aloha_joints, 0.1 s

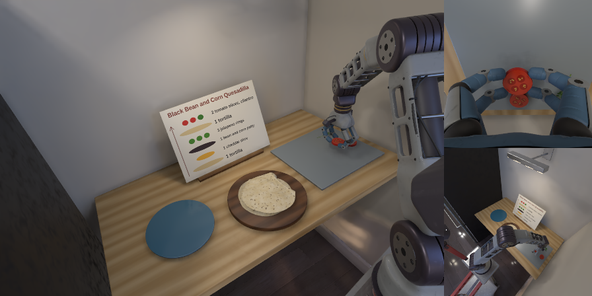R joints 39 32 98 0 50 -32, 740 -354 49, 0 1 -100, 99 -12 0, 33, tips 18 -26 130, 18 24 130, -18 24 131, -18 -25 131. Torso joints 375. Camera 261 474 698, 71 -42 -57, -58 -80 -14
[0.673, 0.557, 1.719, 0.004, 0.872, -0.556, 0.26, 0.018, -0.026, 0.130, 0.018, 0.024, 0.130, -0.018, 0.024, 0.131, -0.018, -0.025, 0.131, 0.375]

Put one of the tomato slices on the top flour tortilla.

[0.611, 0.473, 1.786, 0.004, 0.887, -0.495, 0.24, 0.018, -0.024, 0.129, 0.018, 0.021, 0.130, -0.018, 0.022, 0.130, -0.018, -0.023, 0.130, 0.375]
